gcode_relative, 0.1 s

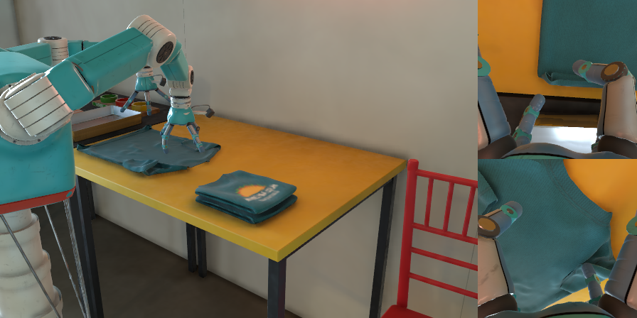R 511 26 57, -1 4 -100, -99 -15 1, 100, tips 0 -57 123, 96 0 108, 0 57 124, -96 0 108. L 567 355 88, 1 -9 -100, -43 -90 8, 50, tips 0 32 123, 96 0 109, 0 -32 123, -96 0 109. Base. Camera -159 -1191 534, 55 75 -36, 81 -59 -1

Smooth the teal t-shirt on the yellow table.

T1 G91 G1 X1.7 Y-1.7 Z-5.2 A-0.8 B-0.2 C1.5 S100.5
T2 G91 G1 X0.0 Y0.0 Z0.0 A0.0 B0.0 C0.0 S50.5
